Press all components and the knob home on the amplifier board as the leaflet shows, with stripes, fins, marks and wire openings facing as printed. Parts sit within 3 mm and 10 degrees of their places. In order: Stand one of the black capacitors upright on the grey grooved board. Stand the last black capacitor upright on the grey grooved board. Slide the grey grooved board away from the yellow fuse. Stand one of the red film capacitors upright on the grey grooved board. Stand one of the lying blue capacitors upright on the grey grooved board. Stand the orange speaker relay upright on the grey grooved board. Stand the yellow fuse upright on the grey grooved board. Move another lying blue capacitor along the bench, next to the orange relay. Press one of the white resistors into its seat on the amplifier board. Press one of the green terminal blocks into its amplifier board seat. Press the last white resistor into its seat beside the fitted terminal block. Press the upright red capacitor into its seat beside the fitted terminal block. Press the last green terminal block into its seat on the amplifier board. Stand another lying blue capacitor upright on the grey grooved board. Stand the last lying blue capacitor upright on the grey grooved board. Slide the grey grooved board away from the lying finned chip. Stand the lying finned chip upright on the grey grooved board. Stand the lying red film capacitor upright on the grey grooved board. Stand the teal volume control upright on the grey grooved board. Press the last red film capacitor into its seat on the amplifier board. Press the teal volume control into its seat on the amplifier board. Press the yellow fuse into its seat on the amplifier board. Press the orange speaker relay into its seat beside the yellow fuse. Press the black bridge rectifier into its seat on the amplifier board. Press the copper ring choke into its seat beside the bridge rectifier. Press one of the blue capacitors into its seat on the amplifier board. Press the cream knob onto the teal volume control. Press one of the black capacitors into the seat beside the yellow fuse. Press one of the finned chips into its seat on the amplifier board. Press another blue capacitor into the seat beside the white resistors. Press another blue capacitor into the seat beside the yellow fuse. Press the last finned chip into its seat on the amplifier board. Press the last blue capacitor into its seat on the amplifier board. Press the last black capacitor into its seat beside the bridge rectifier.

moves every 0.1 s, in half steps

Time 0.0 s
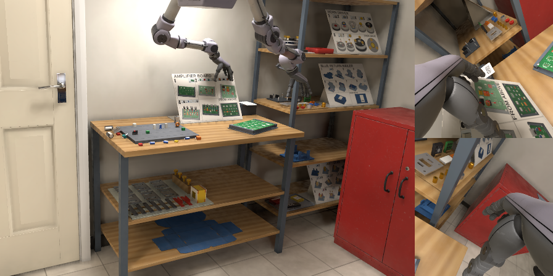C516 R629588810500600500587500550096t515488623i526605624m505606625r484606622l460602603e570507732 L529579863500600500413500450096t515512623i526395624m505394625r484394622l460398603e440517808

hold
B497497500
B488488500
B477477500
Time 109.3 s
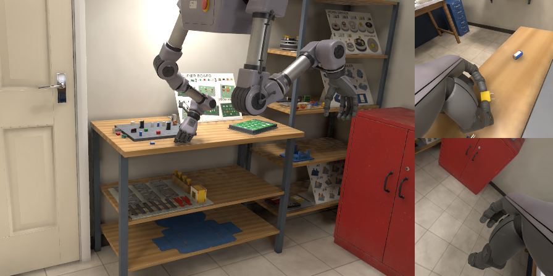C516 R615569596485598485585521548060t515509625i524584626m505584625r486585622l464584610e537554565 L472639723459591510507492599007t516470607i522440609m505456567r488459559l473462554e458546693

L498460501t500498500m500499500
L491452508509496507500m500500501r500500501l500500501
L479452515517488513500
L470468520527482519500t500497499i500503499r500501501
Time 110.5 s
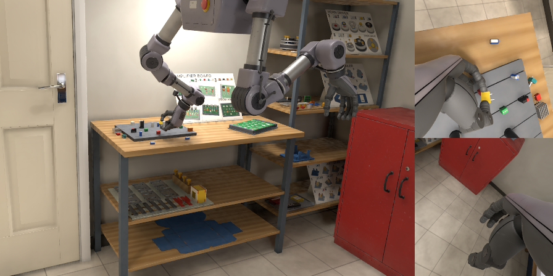C516 R614569596485598485585521548060t515509625i524584626m505584625r486585622l464584610e537554565 L449622741416539538485416553007t515470608i522440609m505456568r488459560l473461554e443538691

L464472549590470507500t502496499i500504498m500500499
L471470545590474498500r500499499l500500499
L478470546590478491500
L489470544589486482500m500500499
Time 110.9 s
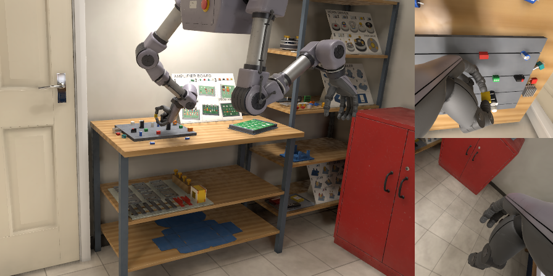C516 R614569596485598485585521548060t515509625i524584626m505584625r486585622l464584610e537554565 L442614751407514535481403488006t516470608i522441609m505456567r488458559l473461554e439536688

L498470540589492473500
L511474533585498463500
L520476530580504455500
L532482523570512449500
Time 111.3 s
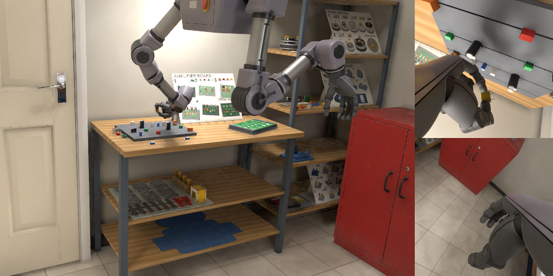C516 R614569596485598485585521548060t515509625i524584626m505584625r486585622l464584610e537554565 L444609759409513539462435434006t516470608i522441609m505456567r488458559l473461554e434533684

L540486513560518444500
L548494502548522439500
L549500489537526441500
L549508480524526446500
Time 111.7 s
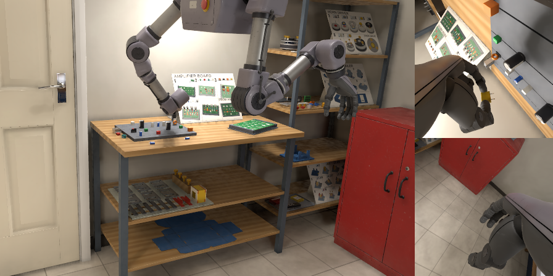C516 R614569596485598485585521548060t515509625i524584626m505584625r486585622l464584610e537554565 L452607761422528556438477425006t516470608i522441609m505456567r488458559l473461554e430529681

L543512474513524451500
L538514470506522455500
L531518470501520462500
L525532471497516472500
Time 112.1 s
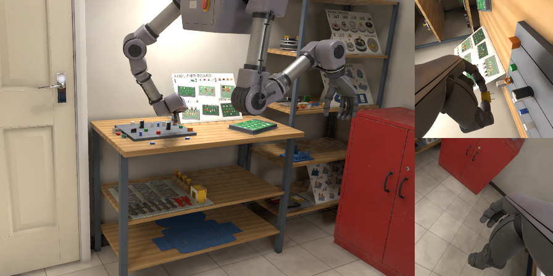C516 R614569596485598485585521548060t515509625i524584626m505584625r486585622l464584610e537554565 L463611756447546571423510437006t516470608i522441609m505456567r488458559l473461554e428527678

L516544476495512480500
L511542487497506488500
L504532495
L502518499
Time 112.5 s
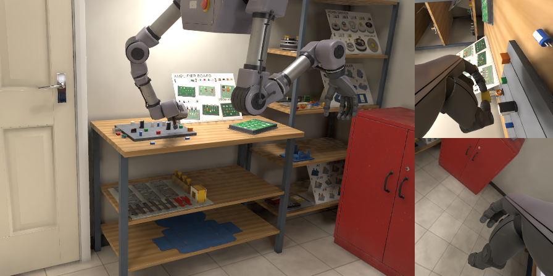C516 R614569596485598485585521548060t515509625i524584626m505584625r486585622l464584610e536554565 L466618753456552573422517440006t516470608i522441609m505456567r488458559l473461554e431530677

Lt500497500i500503499
Lm500500501l500500501
Lt500497499r500501501
L500504500
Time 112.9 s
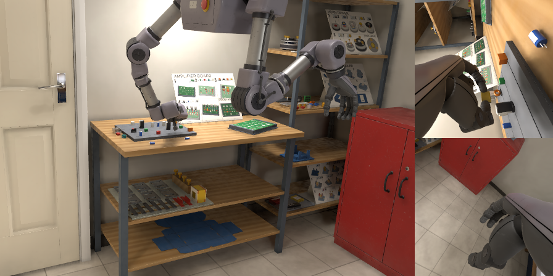C516 R614569596485598485585521548060t515509625i524584626m505584625r486585622l464584610e536554565 L466620753456552573422517440006t516470609i522441609m505456567r488458559l473461554e431531677

L500520500500498500500
L504538500502494499500t501496499
L506544499
L503540498
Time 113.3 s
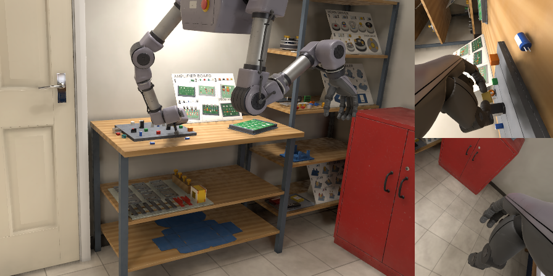C516 R614569596485598485585521548060t515509625i524584626m505584625r486585622l464584610e536554565 L466625753454552572423518439006t516470609i522441610m505456567r488459560l473461554e437536677

L497530499
L498520501
L501512502499500498500
L500508500
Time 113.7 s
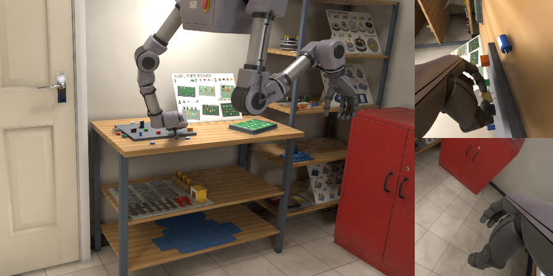C516 R615569596485598485585521548060t515509625i524584626m505584625r486585622l464584610e536554565 L466631753454552572423518439006t516469609i522441610m505456567r488459560l473461554e440539678

L500504500
L500504500
L500504500
L500504500
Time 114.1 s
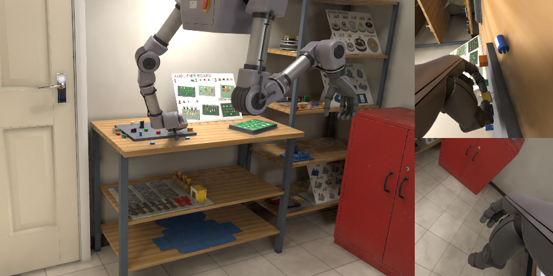C516 R615569596485598485585521548060t515509625i524584626m505584625r486585622l464584610e536554565 L466632753455552572423518439006t516469609i522441610m505456568r488459560l473461554e441539678

hold
hold
hold
hold
